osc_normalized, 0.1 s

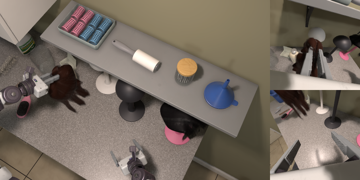R 474 -91 222, 41 67 -62, 85 -53 0, 104. L 581 308 393, 88 -24 -41, -27 -96 0, 14. Camera 242 -297 1473, 37 22 -90, 50 -87 -1

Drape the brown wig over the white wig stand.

[0.000, 0.000, 0.000, 0.000, 0.000, 0.000, -1.00, 0.000, 0.000, 0.000, 0.000, 0.000, 0.000, 0.84]
